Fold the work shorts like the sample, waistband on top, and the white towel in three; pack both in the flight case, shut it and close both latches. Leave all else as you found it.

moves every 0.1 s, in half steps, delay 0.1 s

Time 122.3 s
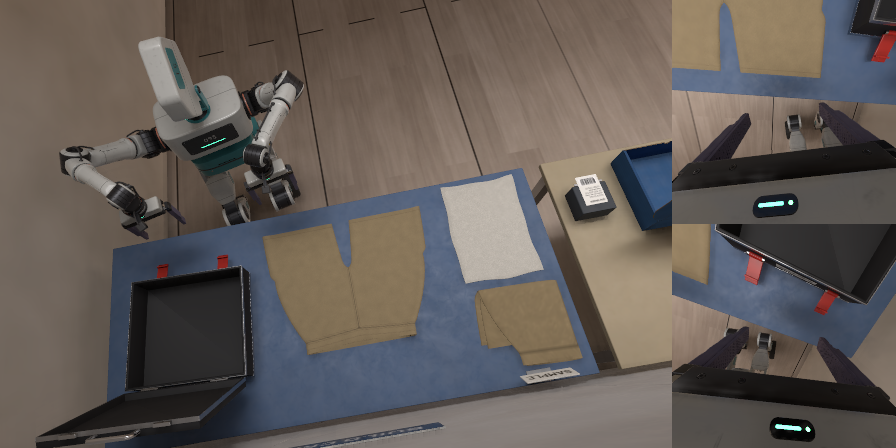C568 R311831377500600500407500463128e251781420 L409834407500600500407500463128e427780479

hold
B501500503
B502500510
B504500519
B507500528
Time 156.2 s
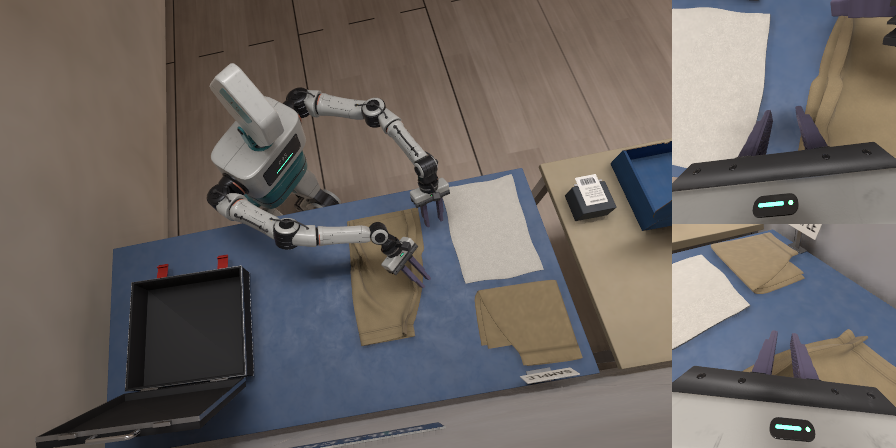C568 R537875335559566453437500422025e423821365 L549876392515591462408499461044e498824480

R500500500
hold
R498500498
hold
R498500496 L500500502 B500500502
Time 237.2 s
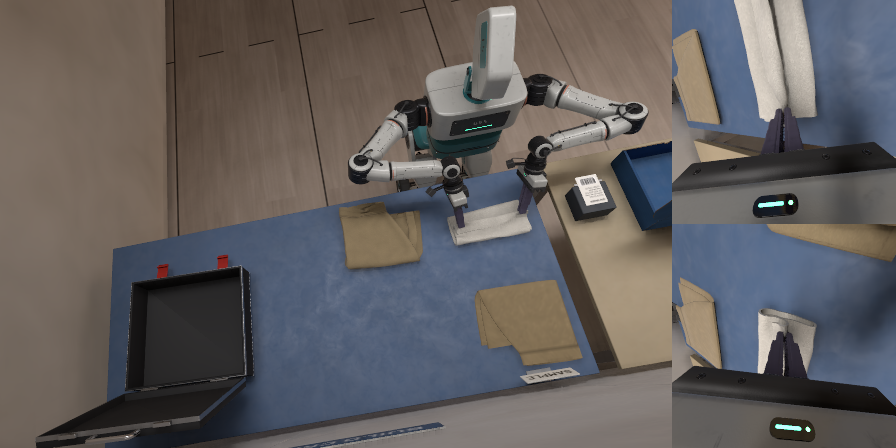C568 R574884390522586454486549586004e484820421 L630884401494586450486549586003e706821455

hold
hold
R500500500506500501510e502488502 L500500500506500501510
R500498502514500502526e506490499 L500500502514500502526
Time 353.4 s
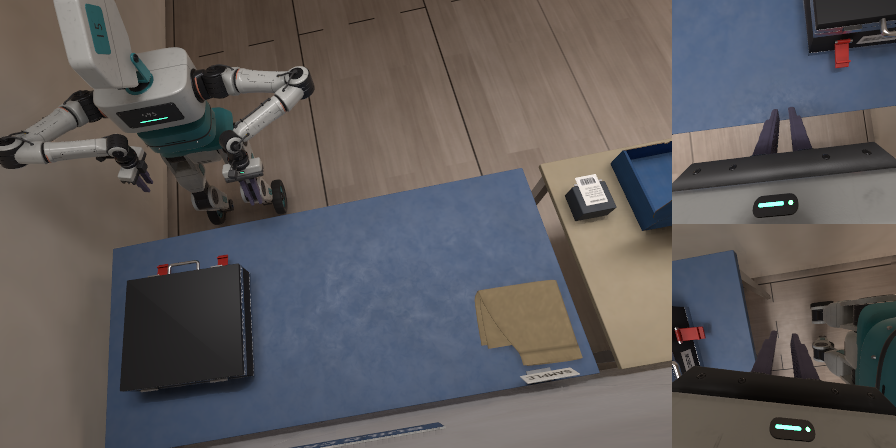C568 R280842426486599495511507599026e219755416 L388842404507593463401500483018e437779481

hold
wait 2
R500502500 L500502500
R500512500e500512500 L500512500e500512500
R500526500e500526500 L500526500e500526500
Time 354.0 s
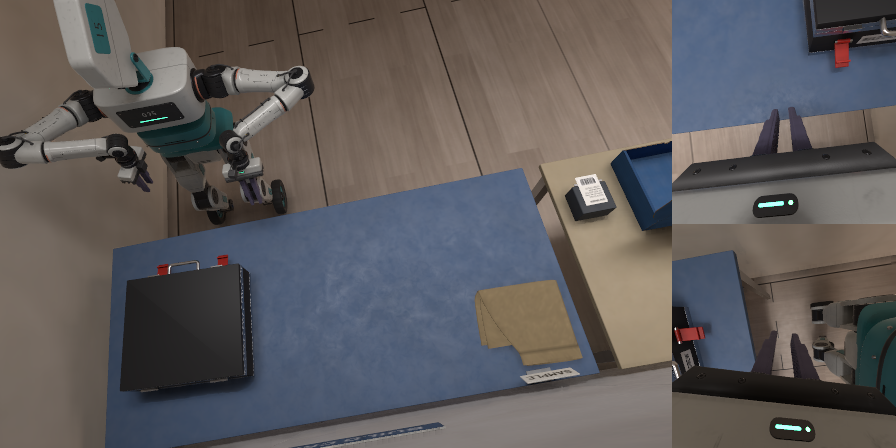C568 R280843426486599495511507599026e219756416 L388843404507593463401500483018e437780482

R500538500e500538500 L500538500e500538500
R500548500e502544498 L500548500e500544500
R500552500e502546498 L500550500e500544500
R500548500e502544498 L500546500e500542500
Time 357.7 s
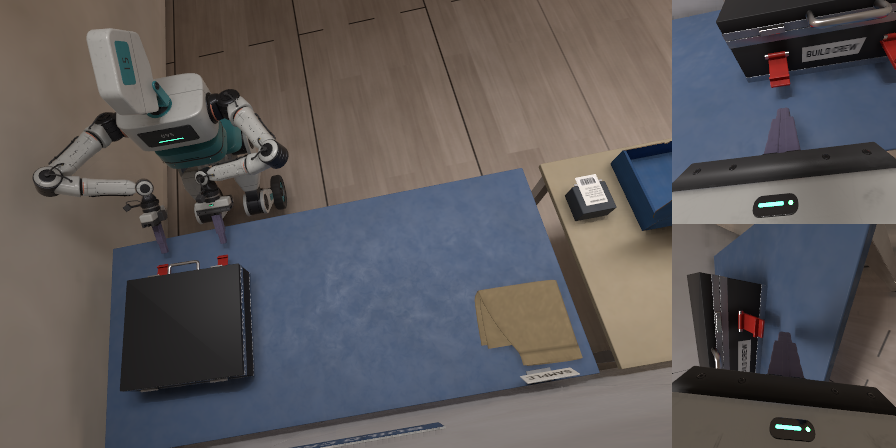C568 R286883368510564424492577564000e216799412 L345883377510564424401500487000e409815436

R503514463 L505512459
R504506469 L504504467
R505502475 L505502475
R504498481 L504498481
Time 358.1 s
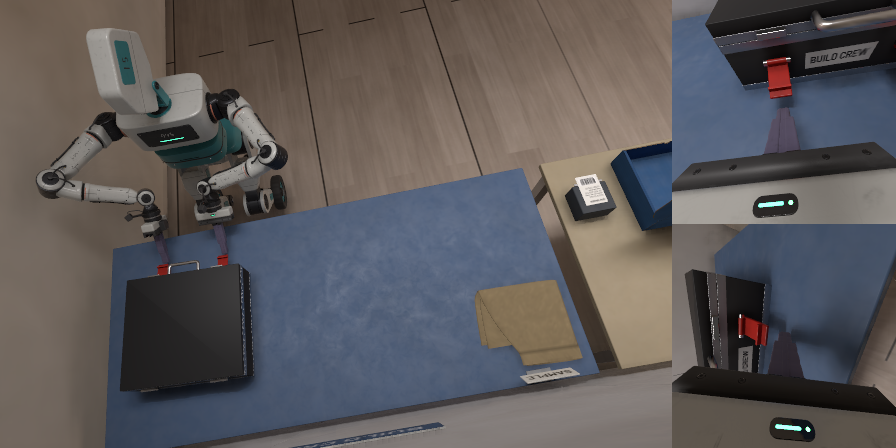C568 R287885362510564424492577564000e217800411 L346885370510564424401500487000e408815436

R502500488 L502498486
R501500494
hold
hold
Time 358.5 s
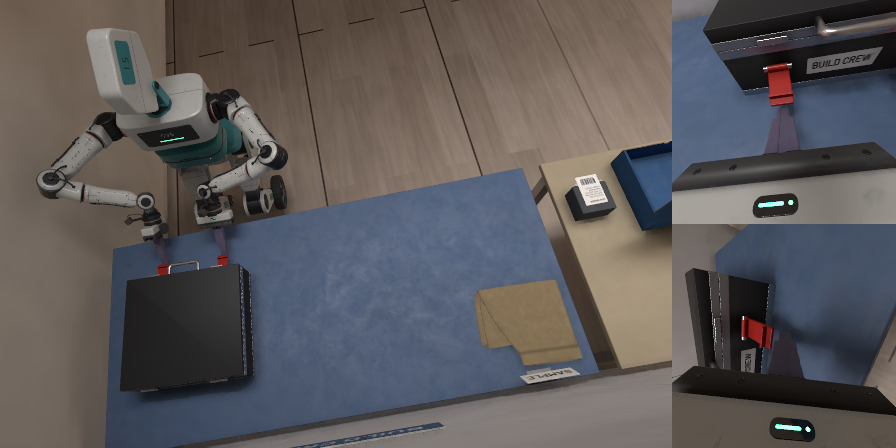C568 R287885359510564424492577564000e217801411 L346885367510564424401500487000e408815436

R500494496 L501496496
R501490492 L501490492
R501484490 L501484490
R501482492 L501482492
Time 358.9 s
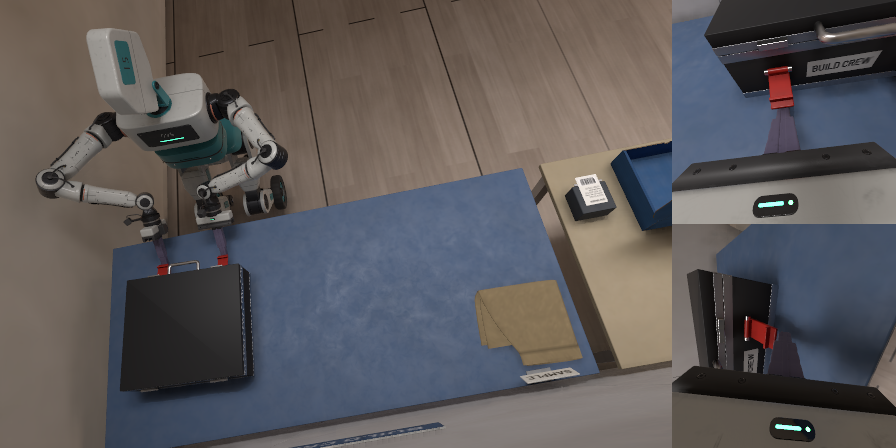C568 R287883358510565424492576564000e216799412 L346883366510564424401500487000e408814436

R501476492 L503476492
R501468490 L503468490
R501464490 L503468492e500480504
R500466488 L501470494e500478504
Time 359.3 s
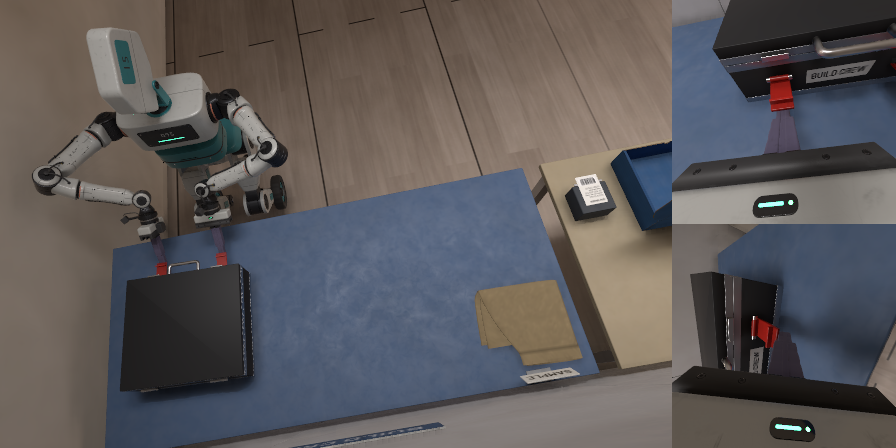C568 R287877359510565425492576565000e215796413 L347877366510564424401500487000e409810437

R502468486 L501472496e503480506
R503472490e501480508 L501472494
R501470492e499478510 L501472492
R501474490 L503474490
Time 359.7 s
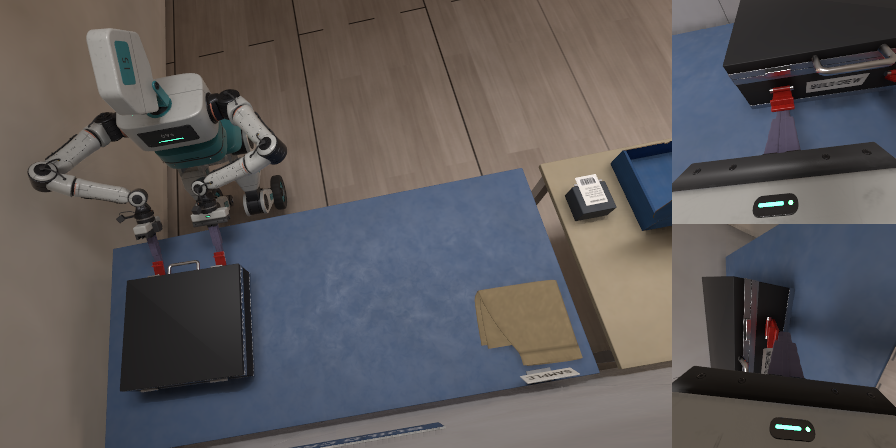C568 R287870356510564424492577564000e215792415 L347870364510564424401500487000e409806438

R502476488 L502476488
R502476486 L502476484
R502480484 L502480484
R502484484 L502484484
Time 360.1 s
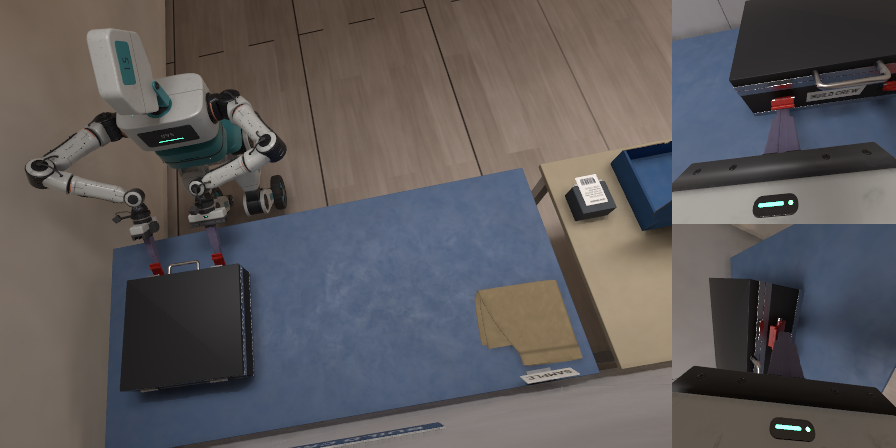C568 R288866353510564424492577564000e214790416 L347866361510564424401500487000e409804438

R502488486 L502488486
R502492488 L503492490
R501496494 L501496494
hold
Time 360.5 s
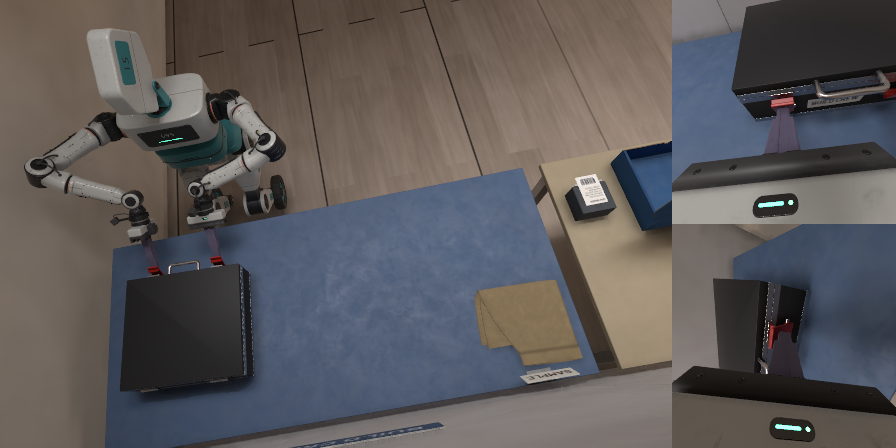C568 R288864351510564424492577564000e214789417 L348864359510564424401500487000e409804438

hold
hold
R500498498 L500498498
R501496494 L501496494
R501496490 L501496490
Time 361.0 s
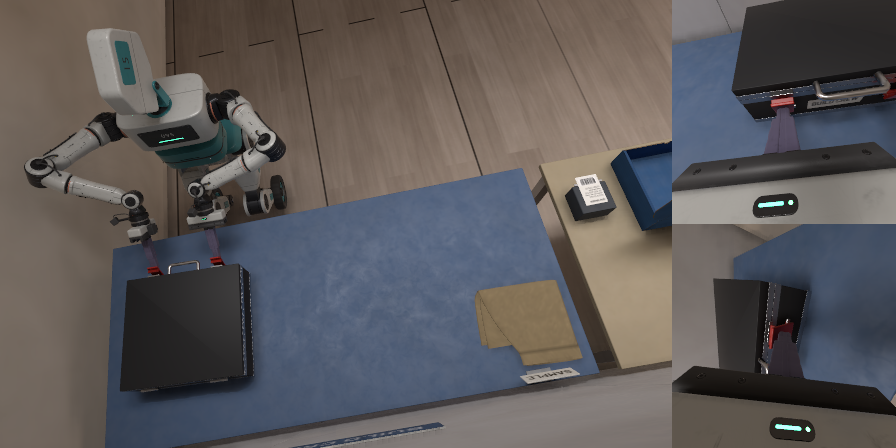C568 R288863351510564424492577564000e214789417 L348864359510564424401500487000e409804438

R503496490 L501496490
R503496490 L501496490
R503496490 L500496488
R501496490 L501496490
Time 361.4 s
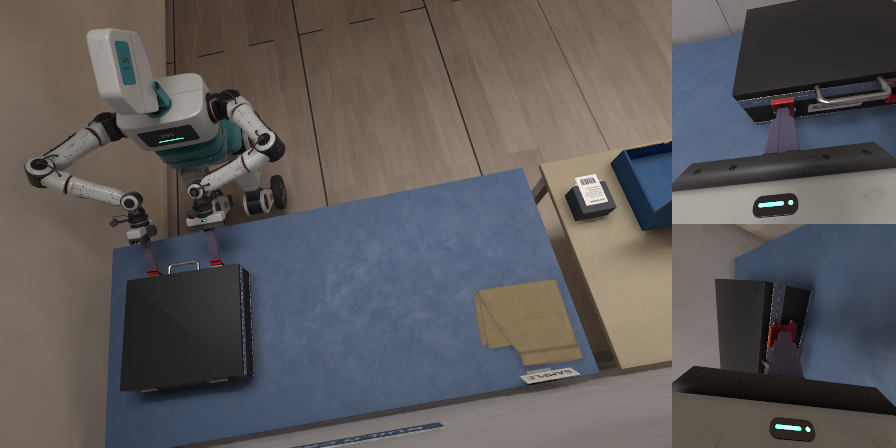C568 R288862348510564424492577564000e215789416 L348863356510564424401500487000e408804438

R501498492 L501498494
hold
L500500498
hold
hold
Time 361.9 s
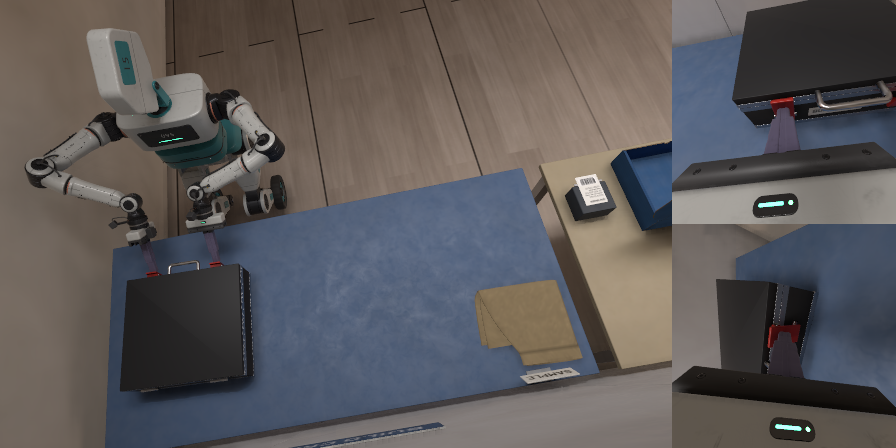C568 R289862347510564424492577564000e215789416 L348862355510564424401500487000e408804438

R501500496 L502500498
R501500494 L501500496
R501500492 L501500494
L503500492
R503500492 L503500492
hold
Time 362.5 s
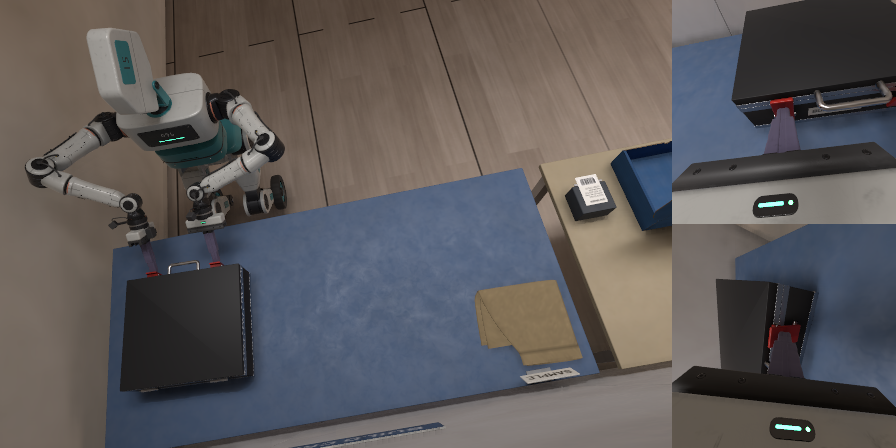C568 R289862347510565424492576564000e215789416 L348862355510564424401500488000e408804438

hold
hold
R500498504 L502498504e498490502
R498494518 L500494518
R494490535e491484511 L495490537
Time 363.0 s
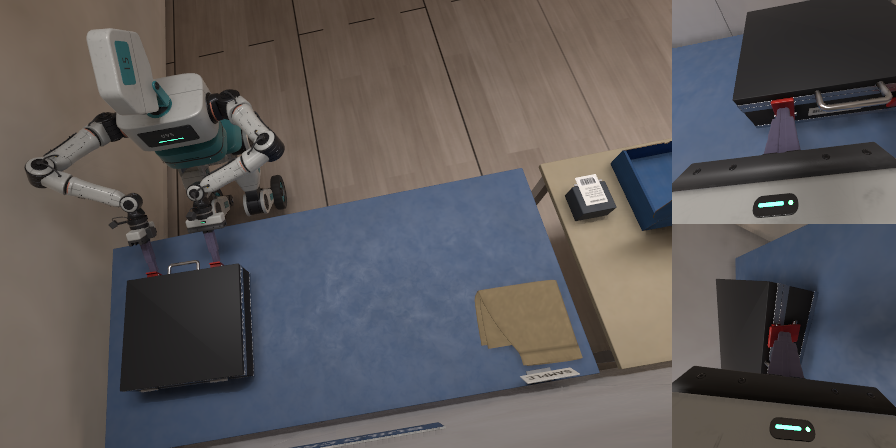C568 R289861348510564424492577564000e215789417 L348862356510564424401500487000e408802438

R492484545500500500540 L494484547500500500540
R490482552502500502540 L495480553502500500540
R491478556504500501540 L495478557506498501540
R493472555506500501540 L499474557506500501540
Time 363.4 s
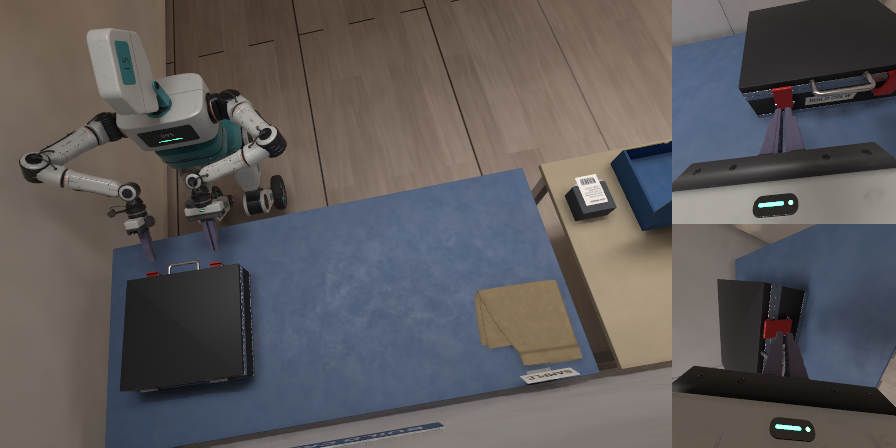C568 R287857360510565425491576565027e211784421 L347857368510565425401500487027e411799441

R493470555506500501540 L503468556506500501540e515476524
R493468553506500501534 L509466555506500499534e513472527
R492464551506500501500 L511464553506500499500e516474530
R494462545 L510464549506500501500
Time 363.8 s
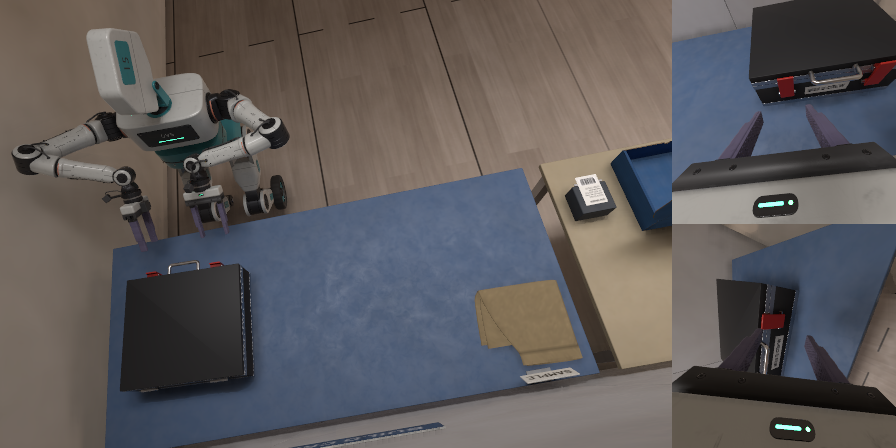C568 R285850372510568428491573568080e208779426 L348850381509568428401500488080e415794447

R495464539504502501500 L511464543
R496470531e493476521 L512470533504498500500
R497478523504500501500e494482519 L511478523504498500500
R497488510 L505488511
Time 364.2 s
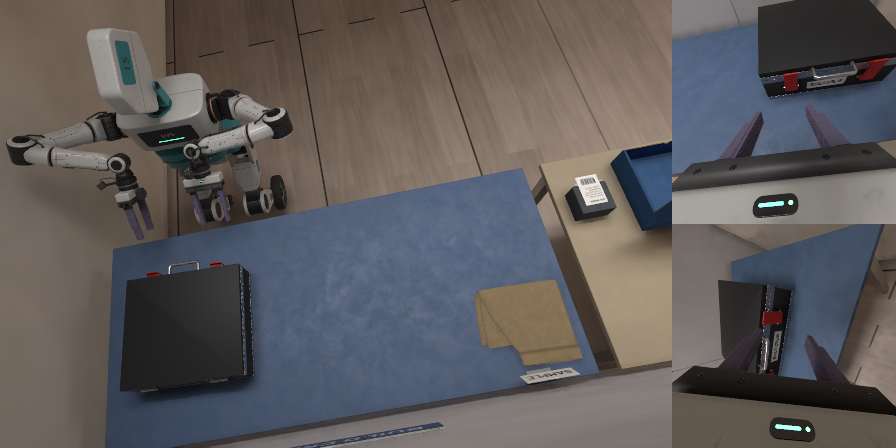C568 R284843379509570430491571570080e206775431 L351843388509570430401500487080e418791453

R498496502
hold
hold
hold
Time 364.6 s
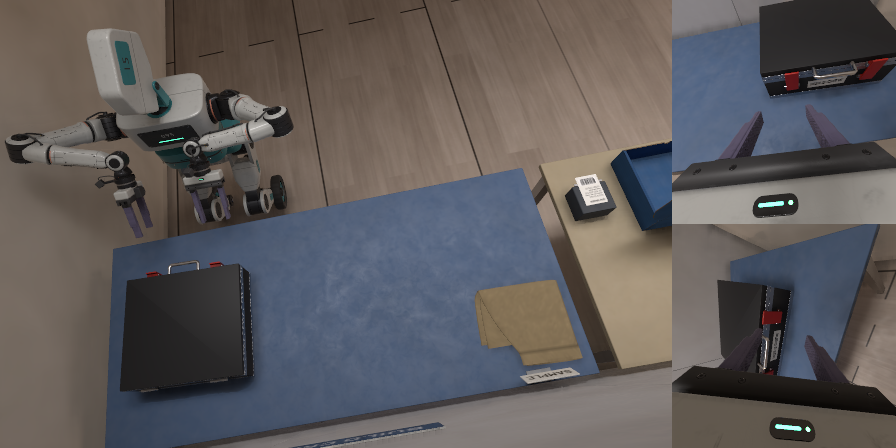C568 R284842380509571430490571570080e206774431 L351843389509570430401500487080e418791453

hold
hold
hold
hold
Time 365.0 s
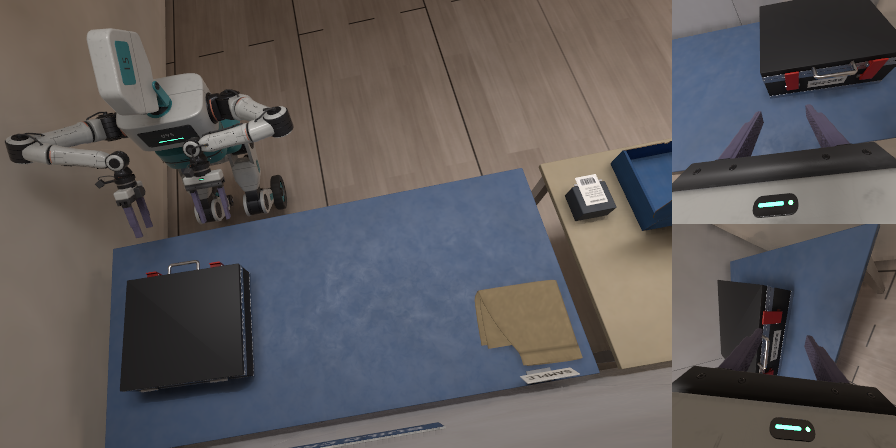C568 R284842380509571430491571570080e206774431 L351843389510571430401500487080e418791453

hold
hold
hold
hold
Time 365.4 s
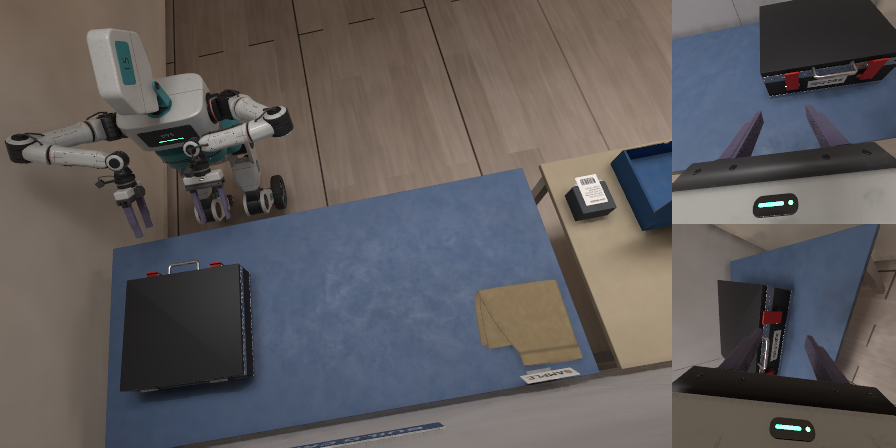C568 R284842380509571430491571570080e206774431 L351843389510571430401500487080e418791453

done
